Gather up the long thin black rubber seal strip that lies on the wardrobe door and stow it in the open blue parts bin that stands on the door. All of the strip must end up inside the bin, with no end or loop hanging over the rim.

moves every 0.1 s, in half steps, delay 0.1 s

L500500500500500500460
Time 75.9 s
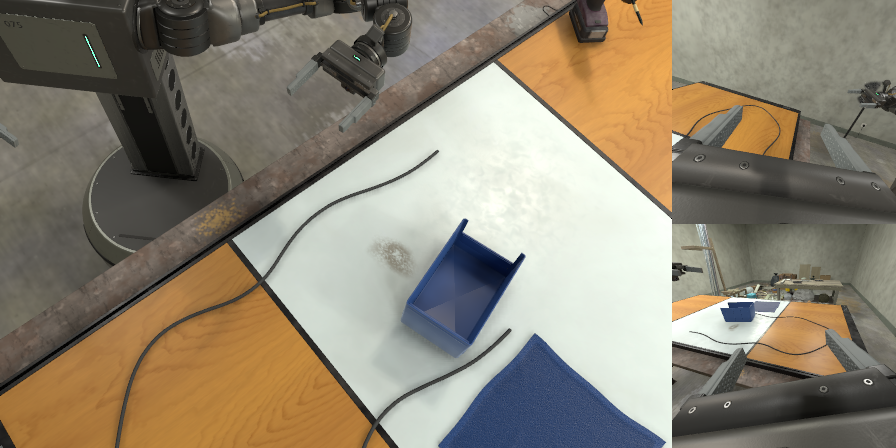C564 R350737392582517445449479417110e235746419 L492721413436510424423500564110e511750518

L502512501501500498460
L505530504505498496460
L510554507510496493470
L511576511516494489500
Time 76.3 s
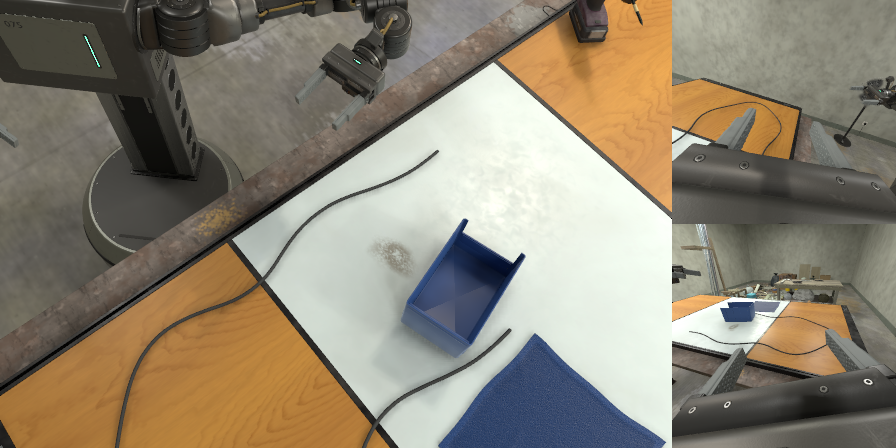C564 R350737392582517445449479417110e235746419 L493727414437515423423500563062e509749521

L515596514518492486500
L516604515520492487500e484488531
L519610515521490486500e485490526
L519610515522490484500
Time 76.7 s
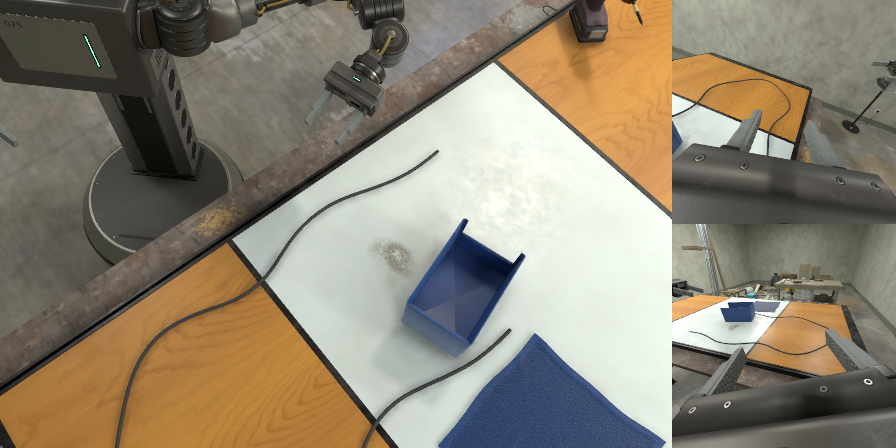C564 R350737392582517445449479417110e235746419 L497752417445533423418499558061e506747528

L517610513522492484500
L516612512522492484500
L514608508522490484500e500490503
L509606504525490484500e506496492
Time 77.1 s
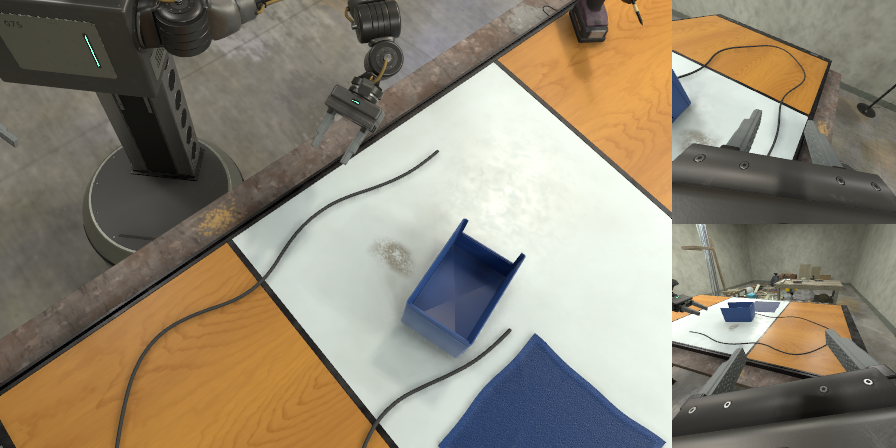C564 R350737392582517445449479417110e235746419 L500772419454549426415500553061e505743530

L504600498520492487500
L499588492
L494580485
L492576481
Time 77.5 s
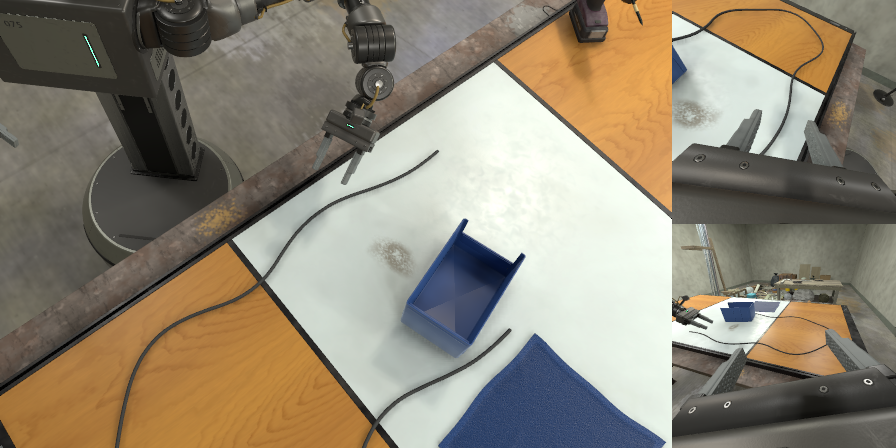C564 R350737392582517445449479417110e235746419 L500791417459557429413500550061e506746527

L488572476
L487568475e509536474
L487556477
L489540484
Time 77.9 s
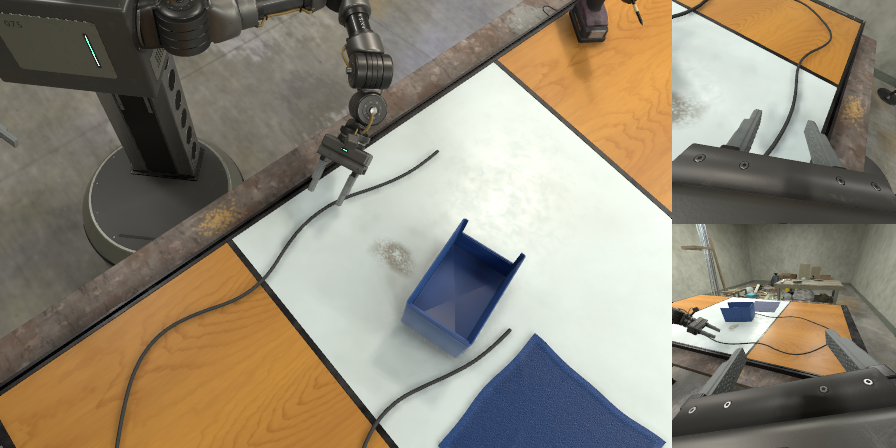C564 R350737392582517445449479417110e235746419 L498806412459557429413500550061e508753522

L493524492
hold
hold
hold
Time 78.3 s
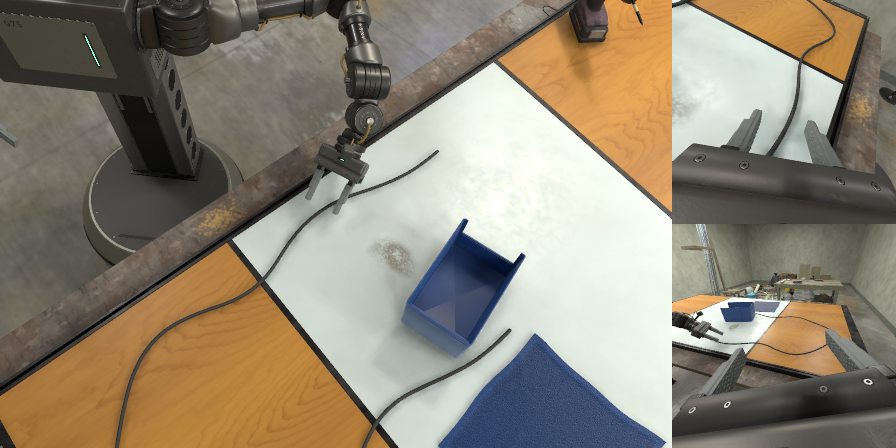C564 R350737392582517445449479417110e235746419 L497809411459557429413500550061e509754521

hold
L500500500500500500480
L503502502500502500500
L505504506
L506506509500504500500
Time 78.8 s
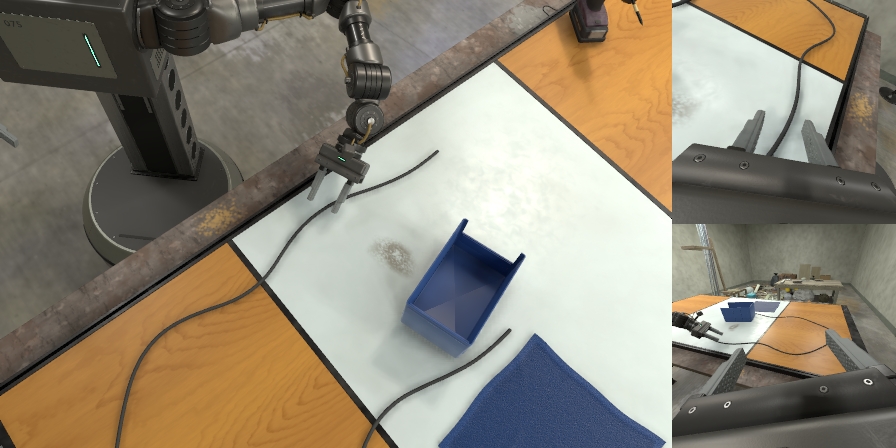C564 R350737392582517445449479417110e235746419 L498809412458557429414500551041e509754521

L504506508
L505506506500504500500
L507506508
L507506508500504500500
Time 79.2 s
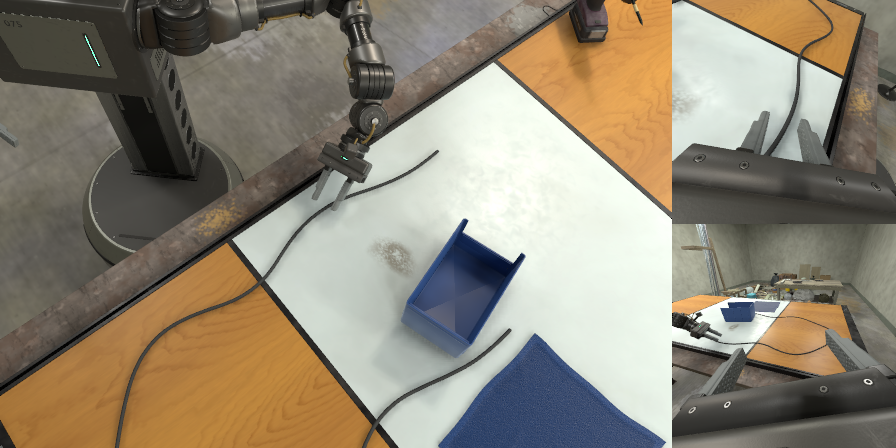C564 R350737392582517445449479417110e235746419 L499811414456557430415500553041e509753521

L506508509
L504508508500504500500
L506506509
L505506506500504500500
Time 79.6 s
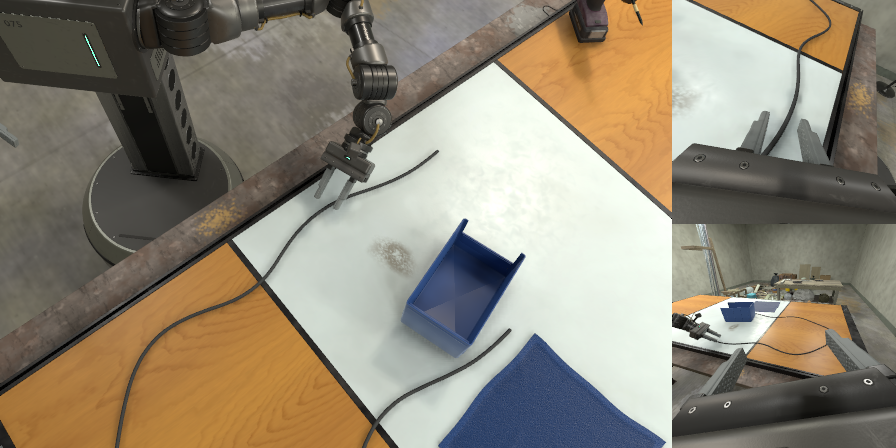C564 R350737392582517445449479417110e235746419 L500812415455557431416500555041e509753521

L502510504
L500512500
L501512498
L500510500
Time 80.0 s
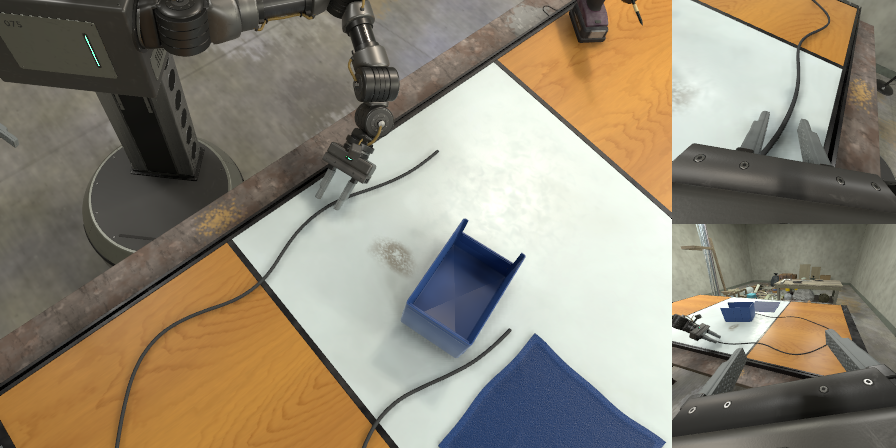C564 R350737392582517445449479417110e235746419 L500814416454557432417500556041e509753520

L500510500
L500510500
L500512500
L500512500
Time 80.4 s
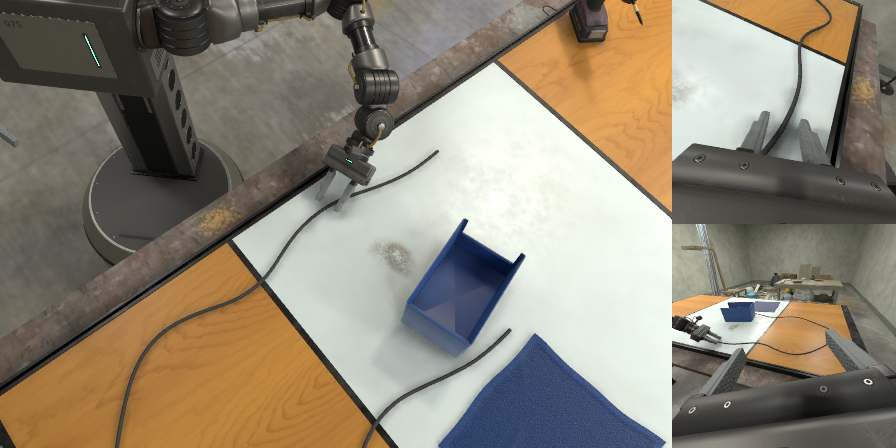C564 R350737392582517445449479417110e235746419 L500817416454557432417500556041e510754519

L500512500
L500512500
L500500500
hold
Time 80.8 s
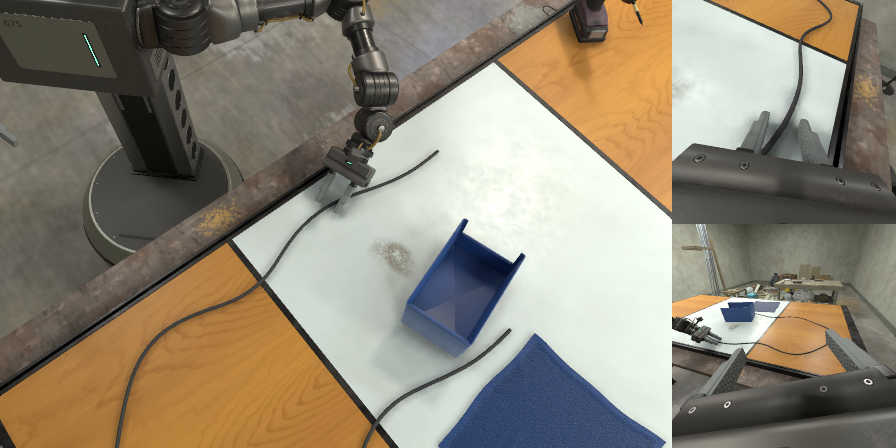C564 R350737392582517445449479417110e235746419 L500818416454557432417500556041e510754519

hold
hold
L499500502
hold
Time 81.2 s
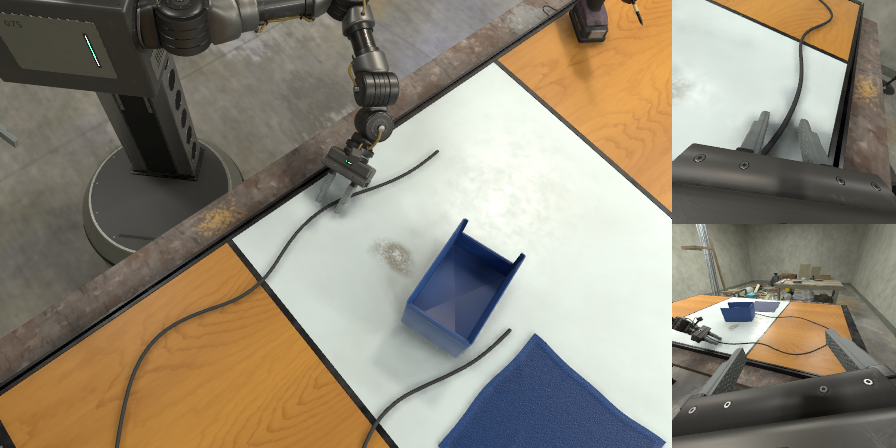C564 R350737392582517445449479417110e235746419 L500818416454557432417500556041e510754519

L500500500500500500460
hold
hold
hold
hold
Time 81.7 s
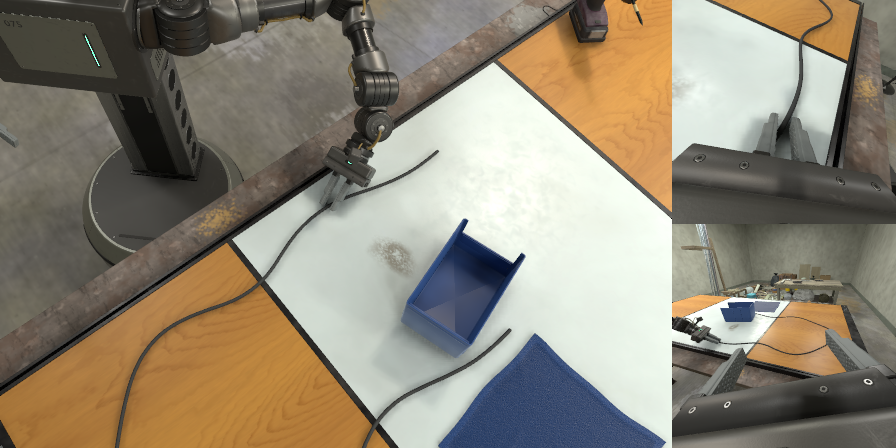C564 R350737392582517445449479417110e235746419 L500818416454557432417500556007e510754519

hold
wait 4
L498498499
L495484494500498500500
L491466483500496500500
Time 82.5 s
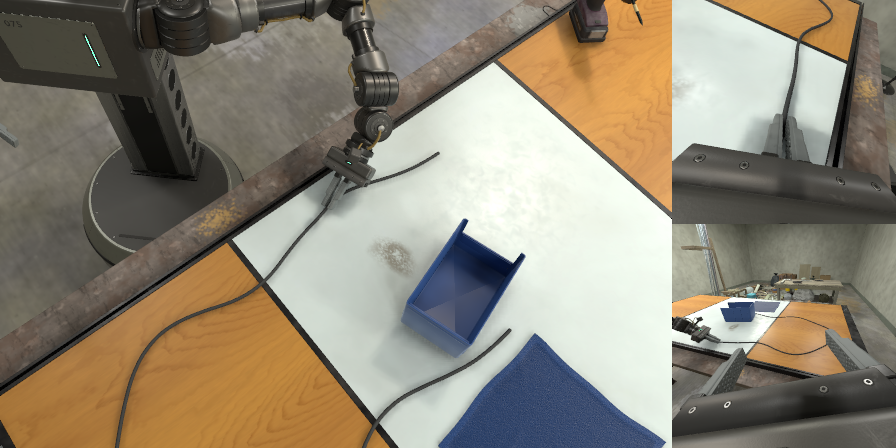C564 R350737392582517445449479417110e235746419 L500817415454557432417500556006e510754519

L483452472500494500500
L479444461499492502500
L472444448497490500500e505504486
L466446436496488502500e511510473
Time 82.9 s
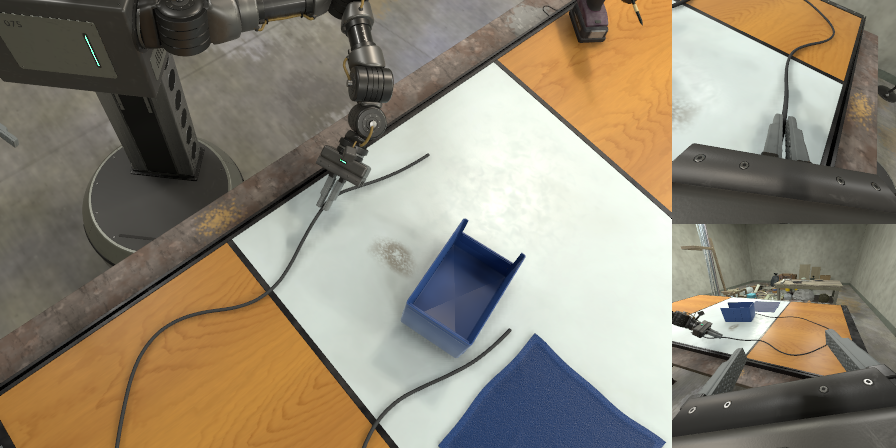C564 R350737392582517445449479417110e235746419 L496806407458556429414500551006e511753517

L460450424496486502500e517508455
L456452416496484502500e520506445
L454456415496482502500e521502433
L453456414496482502500e523494424
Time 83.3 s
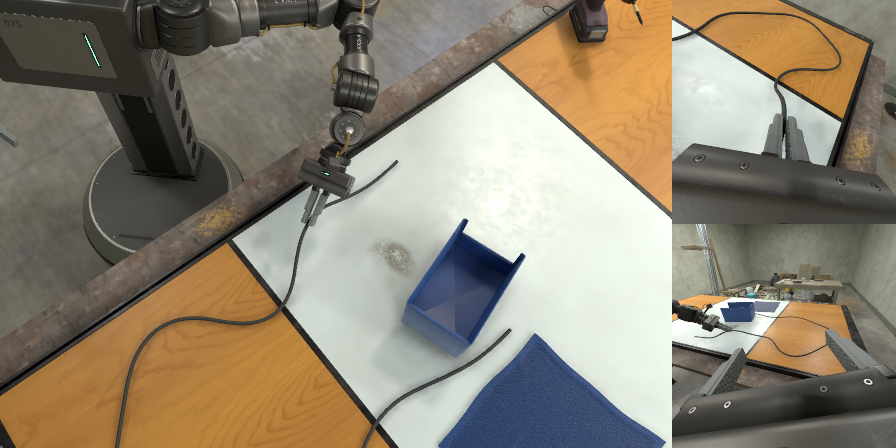C564 R350737392582517445449479417110e235746419 L487796390466554423409500541006e515754506

L453456414494482501500e522488416
L452456411494482501500
L454458412496482502500
L454458412496484502500
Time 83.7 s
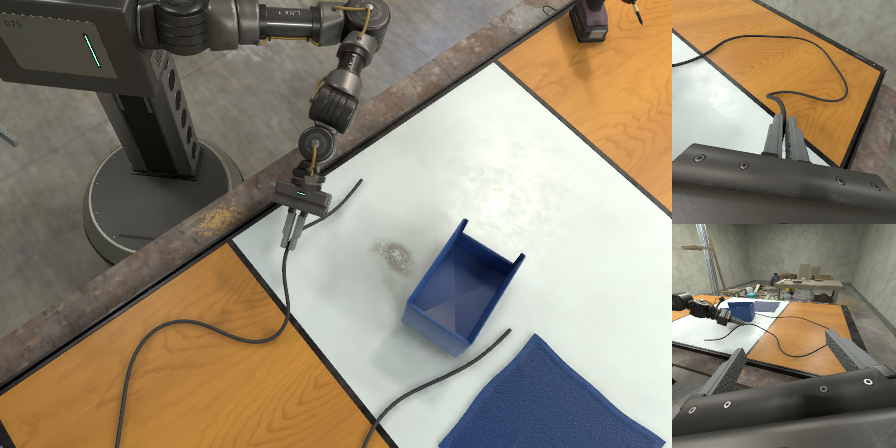C564 R350737392582517445449479417110e235746419 L477787371476551418404500528006e519749486

L451456412494484501500
L450458414496484499500
L448460417496486499500
L444466422497492500500
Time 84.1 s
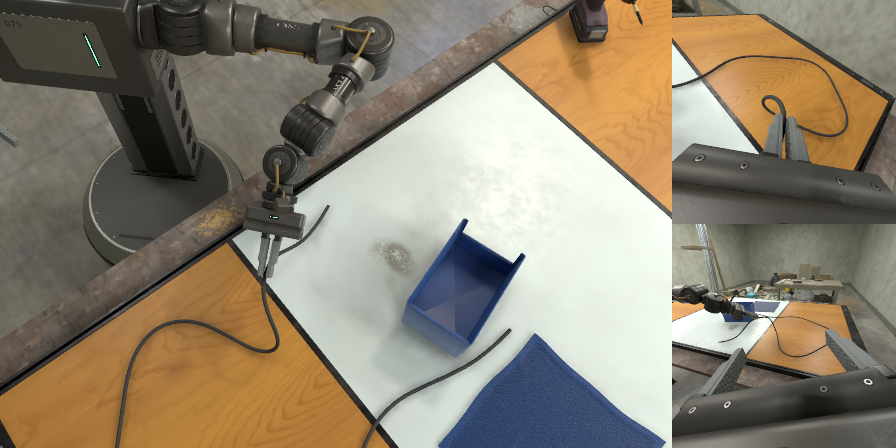C564 R350737392582517445449479417110e235746419 L467778353485549414402500518006e518740462

L433474429497502500500
L425484437497510500500e470468411
L416500448500518500500e468472420
L410512456500522500500e466478426
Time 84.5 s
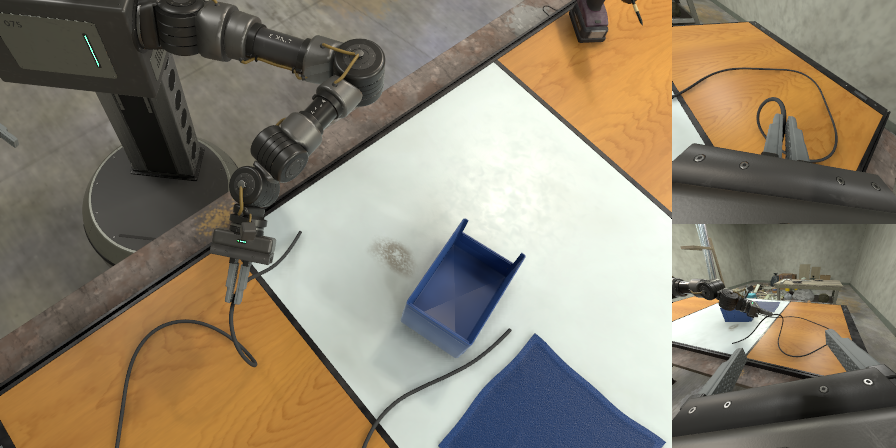C564 R350737392582517445449479417110e235746419 L449775338478548415403500526006e512734442

L409530468503524500500e467494434
L413542476503522500500e464500435
L417556484504518498500e461506435
L423566492507510498500e459514436
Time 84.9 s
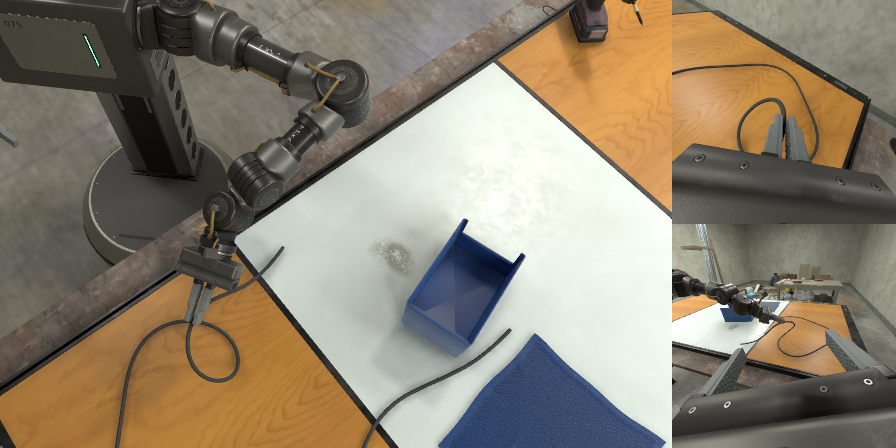C564 R350737392582517445449479417110e235746419 L431786333467551420408500539006e504733427

L432576501508504496500e458518440
L441580505508498496500e457520444
L452580506508494496500e458526450
L464578508507494498500
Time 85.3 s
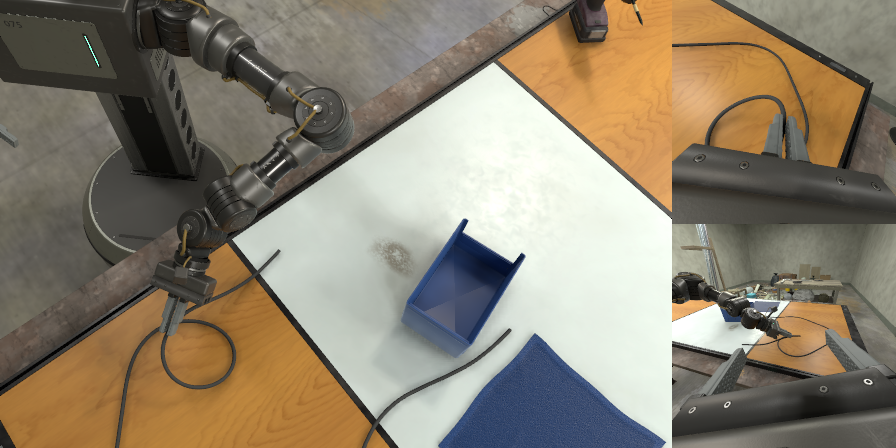C564 R350737392582517445449479417110e235746419 L419802334469556423407500537006e495737415

L477568507504496498500
L486558505503498500500
L494544501
L499534502500500500540
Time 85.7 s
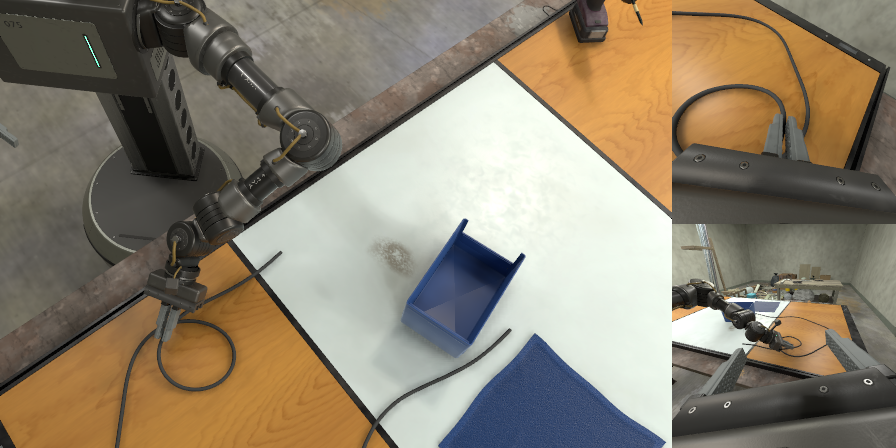C564 R350737392582517445449479417110e235746419 L416814334471558424407500536006e491744411

L499520502500500500540
L499508502500500500540
L500500500500500500540
L500498500500500500540
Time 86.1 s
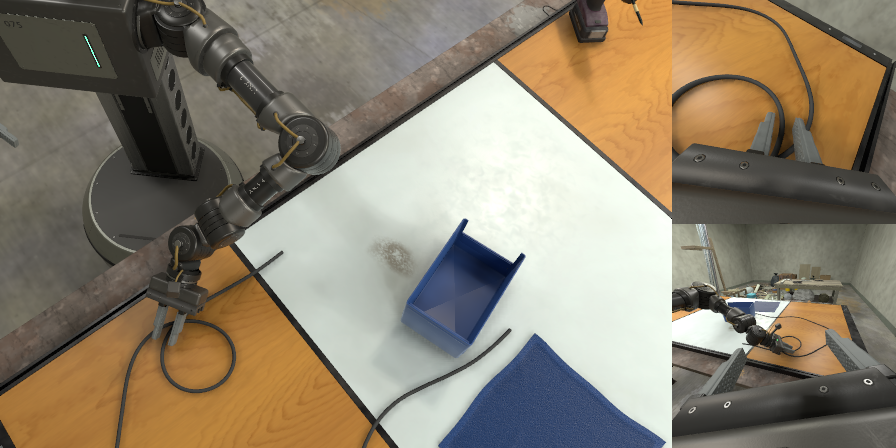C564 R350737392582517445449479417110e235746419 L416816334471558424407500536041e491746411

L500498500500500500529
hold
hold
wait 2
L496502505500506500500
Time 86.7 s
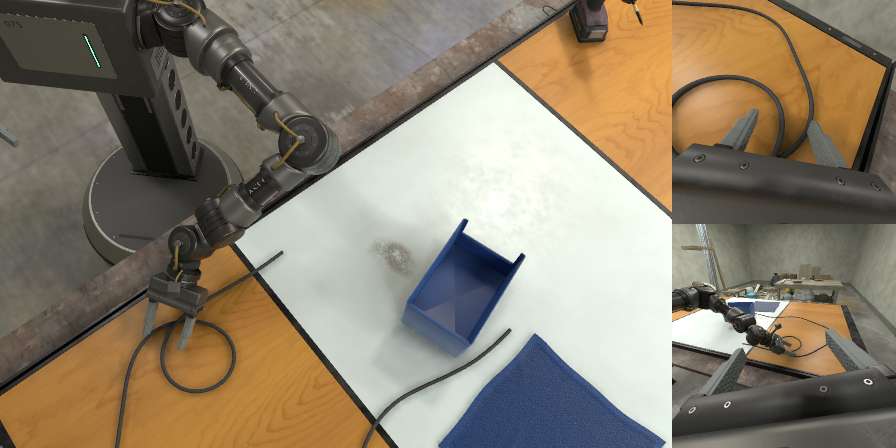C564 R350737392582517445449479417110e235746419 L416816334471558424407500536070e491746411

L494504511500510500500
L495506514500514500500
L493506515500518500500
L494508511500514500500
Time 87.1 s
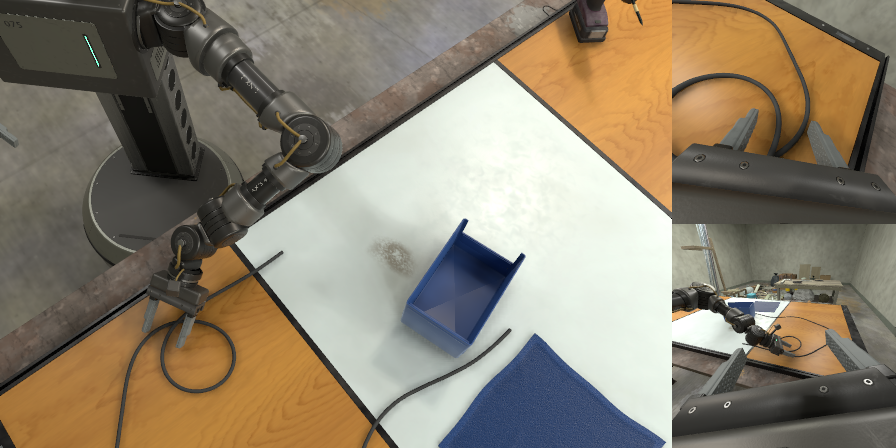C564 R350737392582517445449479417110e235746419 L415816336465558426410500543070e492747413

L495508506500508500500
L496506505500504500500
hold
hold
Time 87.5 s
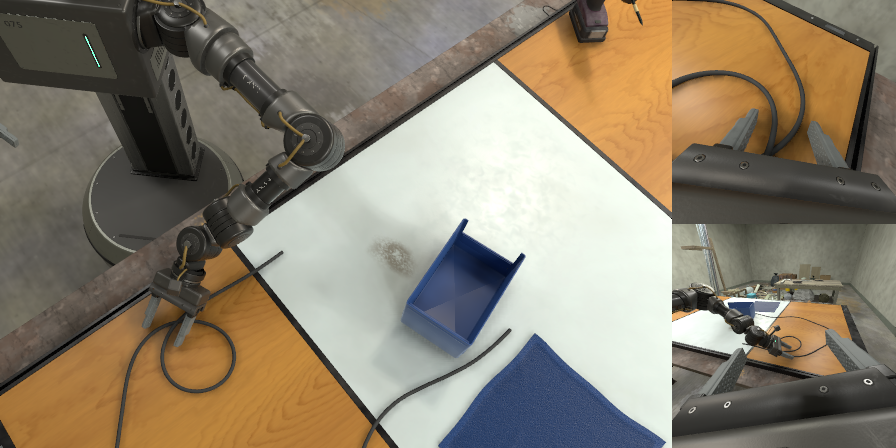C564 R350737392582517445449479417110e235746419 L414818338461558428412500548070e493748413

L500500500500500500460
L500500500500500500460
L500500500500500500460
L500500500500500500460
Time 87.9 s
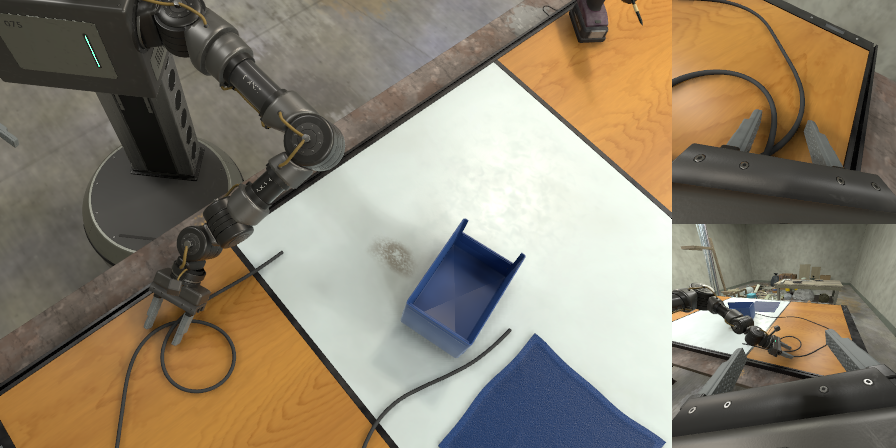C564 R350737392582517445449479417110e235746419 L414818338460558428413500548046e493748413

L500500500500500500461
hold
hold
hold
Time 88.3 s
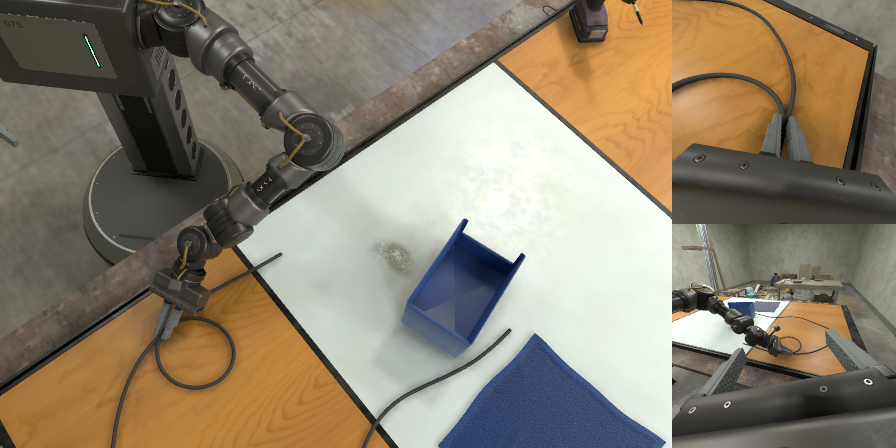C564 R350737392582517445449479417110e235746419 L414818338460558428413500548009e493748413

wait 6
L502498501
L503482502e502484501
L504462505e506470505
L504440508497498500500
L506428512
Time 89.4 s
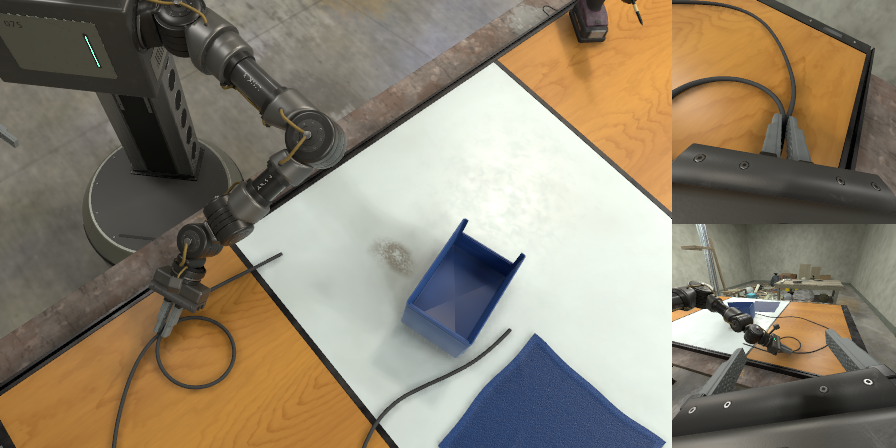C564 R350737392582517445449479417110e235746419 L415813339460558428412500548009e495743415

L506414515496500502500
L508408516496500502500
L508402516496498502500
L509398517496498502500e518448529
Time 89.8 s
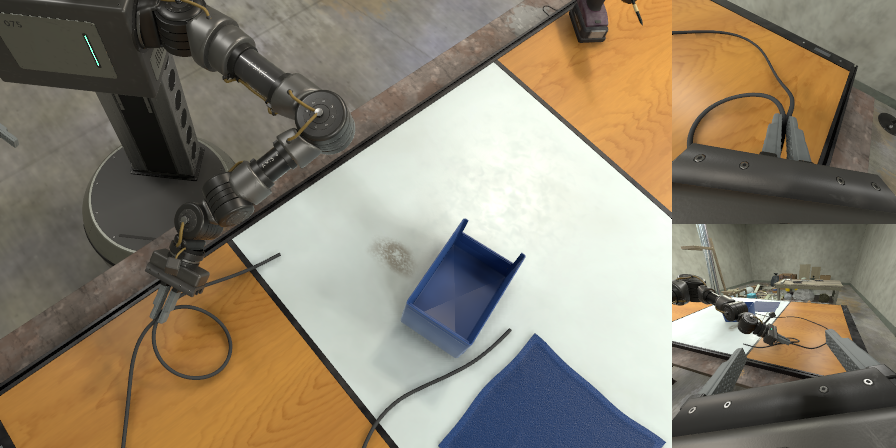C564 R350737392582517445449479417110e235746419 L416795342460555427412500548009e499735421

L508398519494498501500e513450525
L508398519494498501500e512452527
L509398517496498502500e511452529
L509396517496498502500
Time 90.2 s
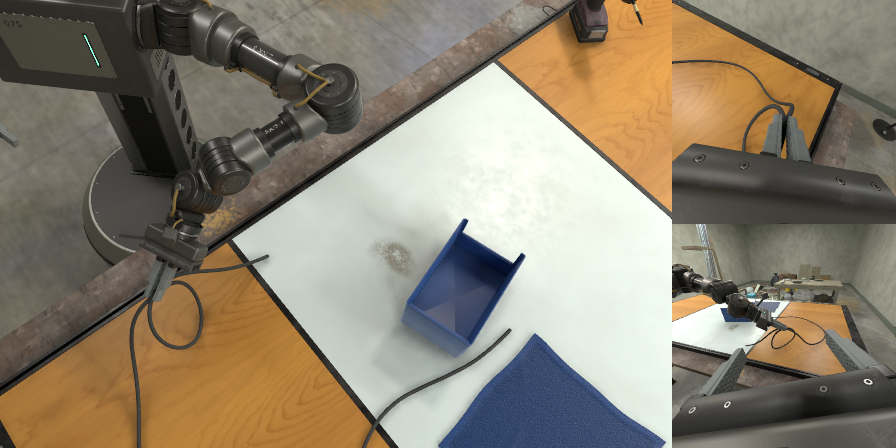C564 R350737392582517445449479417110e235746419 L419770346460551424411500546008e502724427

L508396519496498502500
L508396519494498501500
L509396517493498502500
L509396517493498502500e502456527
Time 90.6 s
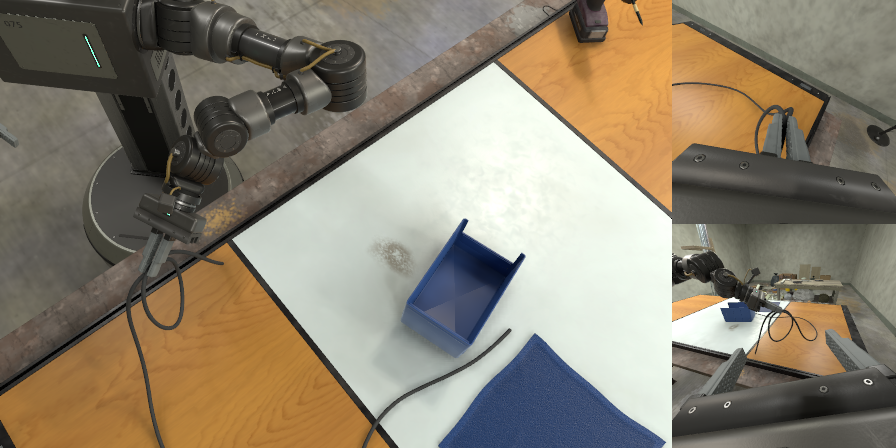C564 R350737392582517445449479417110e235746419 L420751350460549422411500546008e504716432

L509398517496498502500
L508396519496498502500
L508398519496498502500
L508396519493496502500
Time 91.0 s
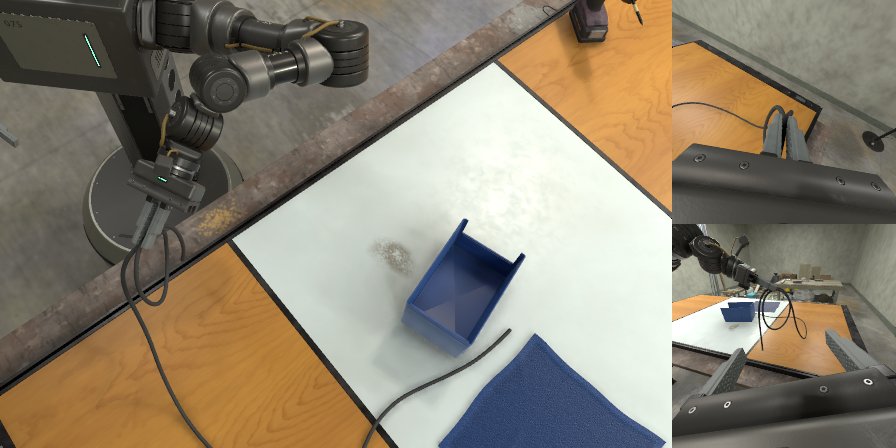C564 R350737392582517445449479417110e235746419 L422730354460546420410500545008e503707437

L508400519e493458522
L508400519494498501500e492458524
L508410516494498501500e493466520
L507422513496498502500e492470514
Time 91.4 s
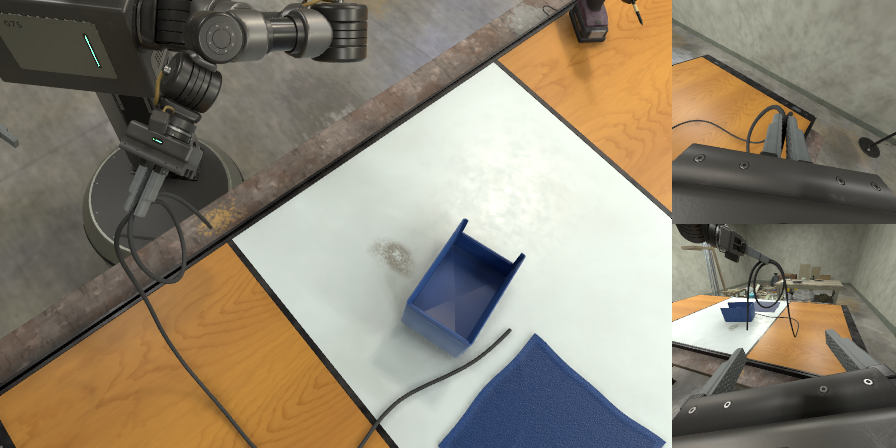C564 R350737392582517445449479417110e235746419 L424709358461542418410500543008e502699442

L506440509496498502500
L502458507
L502478504
hold
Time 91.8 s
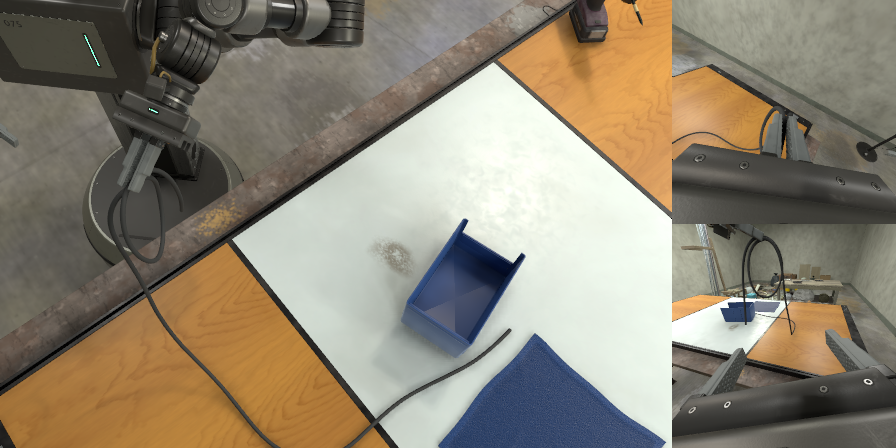C564 R350737392582517445449479417110e235746419 L425697360461541417409500542008e500695443

hold
L500500500
hold
hold
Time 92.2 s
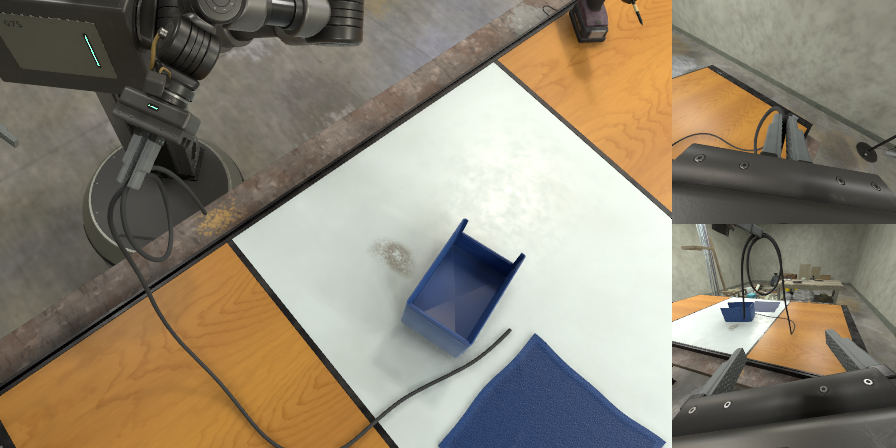C564 R350737392582517445449479417110e235746419 L425697360461540417409500542008e500695443

hold
hold
hold
hold
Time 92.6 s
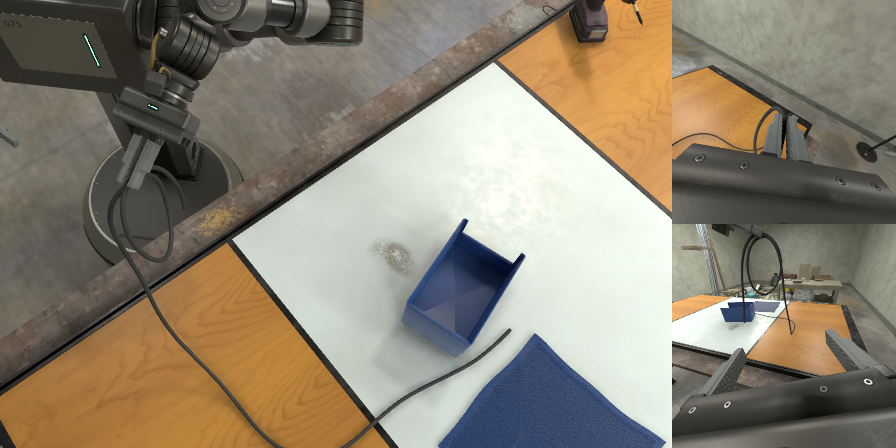C564 R350737392582517445449479417110e235746419 L425697360461540417409500542008e500695443

hold
hold
hold
hold
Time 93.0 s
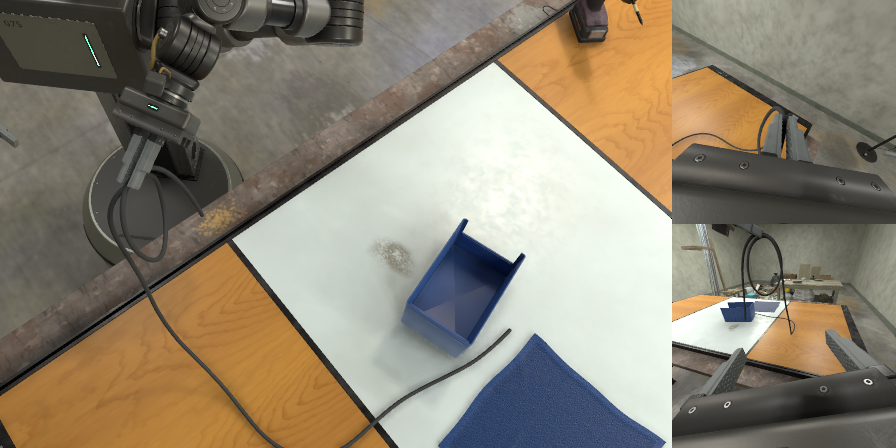C564 R350737392582517445449479417110e235746419 L425697360461540417409500542008e500695443

hold
hold
hold
hold
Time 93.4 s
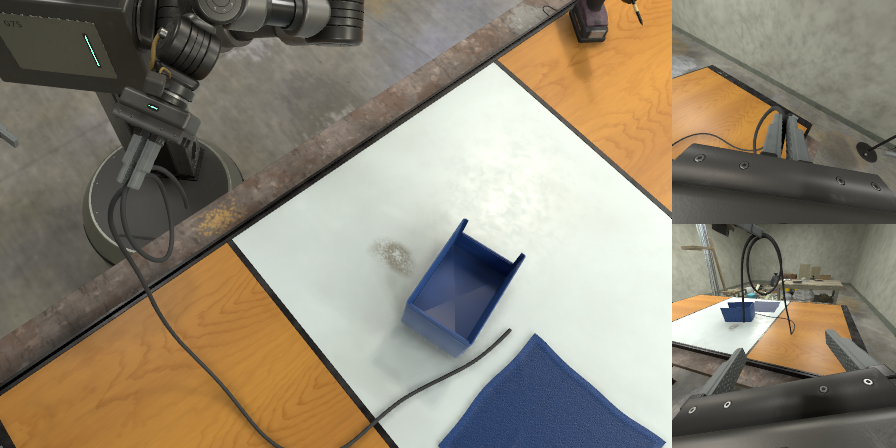C564 R350737392582517445449479417110e235746419 L425697360461540417409500542008e500695443

hold
hold
hold
hold
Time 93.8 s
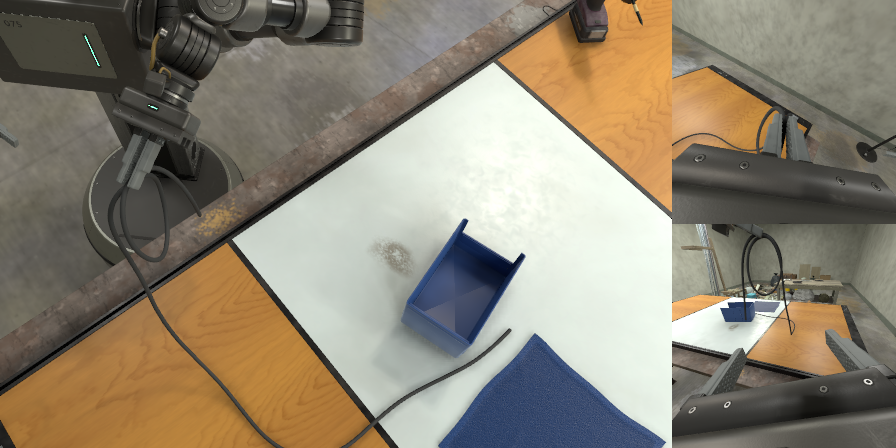C564 R350737392582517445449479417110e235746419 L425697360461540417409500542008e500695443

hold
hold
hold
hold
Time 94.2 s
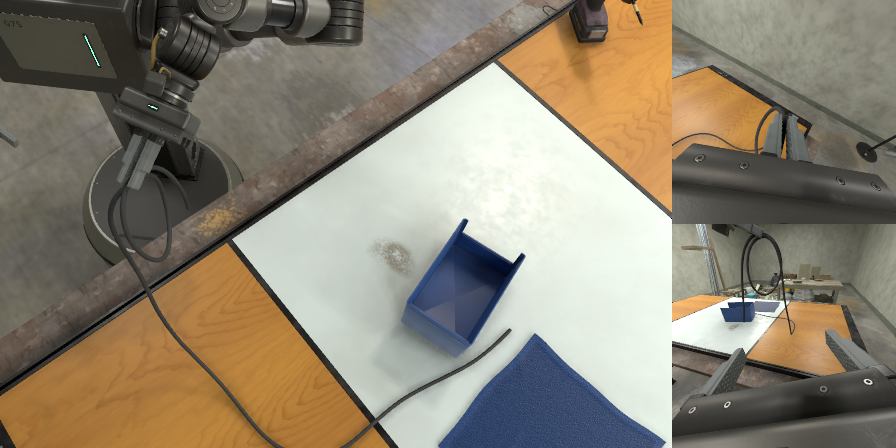C564 R350737392582517445449479417110e235746419 L425697360461540417409500542008e500695443

hold
hold
hold
hold
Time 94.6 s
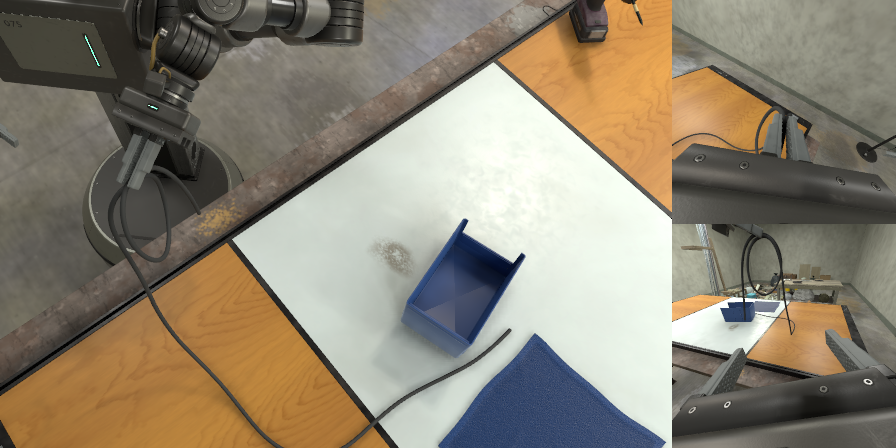C564 R350737392582517445449479417110e235746419 L425697360461540417409500542008e500695443

hold
hold
hold
hold
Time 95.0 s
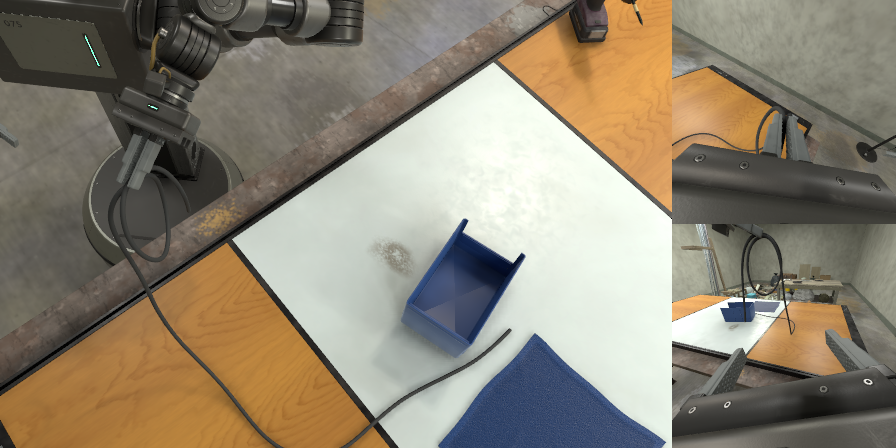C564 R350737392582517445449479417110e235746419 L425697360461540417409500542008e500695443

hold
hold
hold
hold
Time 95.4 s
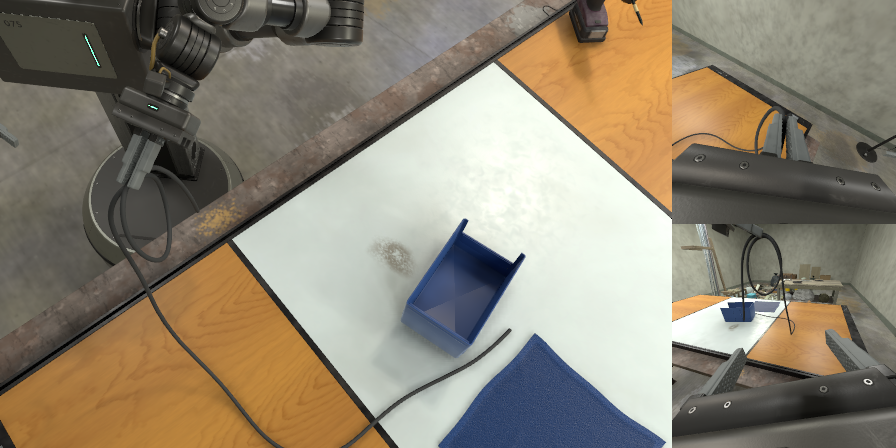C564 R350737392582517445449479417110e235746419 L425697360461540417409500542008e500695443

hold
hold
hold
hold
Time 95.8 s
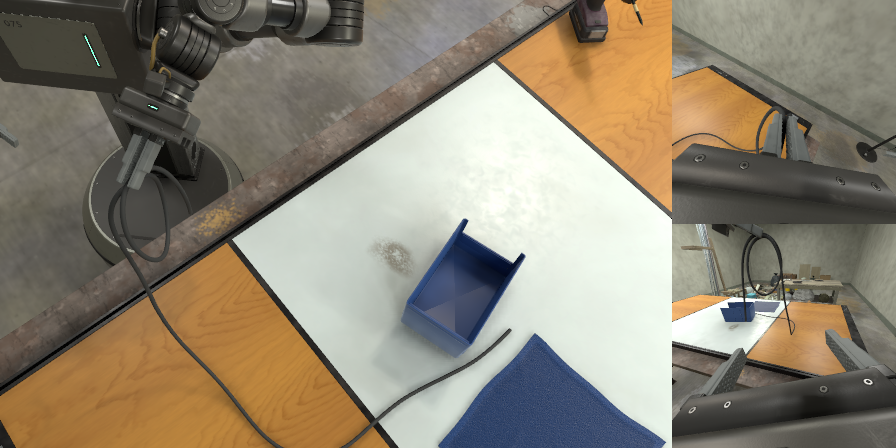C564 R350737392582517445449479417110e235746419 L425697360461540417409500542008e500695443

hold
hold
hold
hold
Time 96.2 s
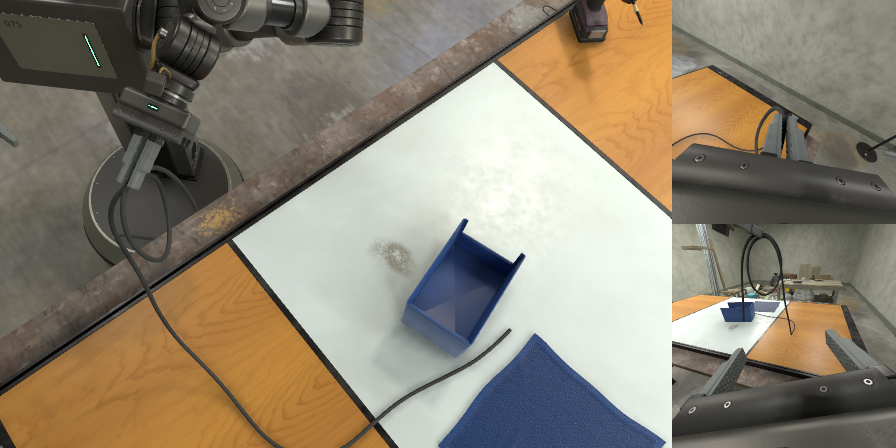C564 R350737392582517445449479417110e235746419 L425697360461540417409500542008e500695443

hold
hold
hold
hold
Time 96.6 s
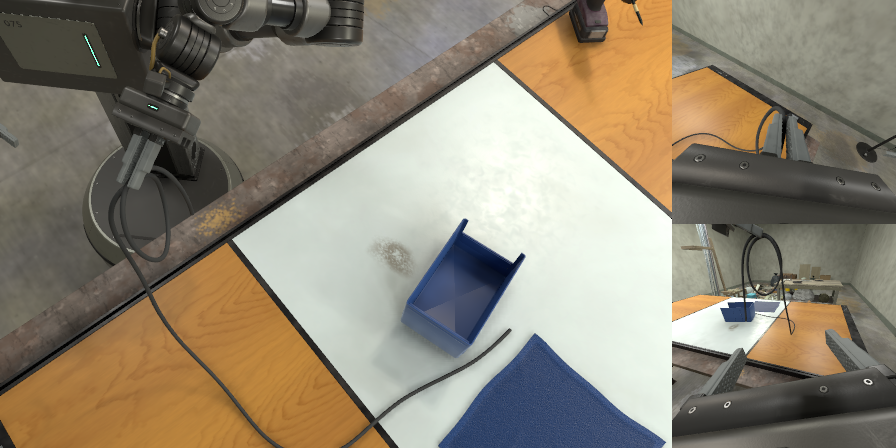C564 R350737392582517445449479417110e235746419 L425697360461540417409500542008e500695443

hold
hold
hold
hold
